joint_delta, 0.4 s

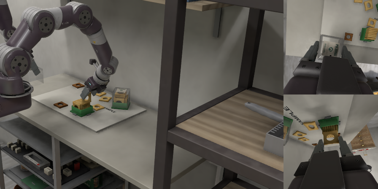R joints 4 42 33 77 58 48 37, 487 -82 116, 1 62 -78, -100 -1 -1, 51. L joints 7 -7 54 117 -21 -12 12, 388 213 179, 45 -2 -89, -3 -100 0, 76. Torso joints 818. Base. Camera -571 -1322 796, 70 61 -38, 67 -74 5

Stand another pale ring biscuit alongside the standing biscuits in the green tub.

R490516514490524479475497 L500500500500499500501498 B500500500
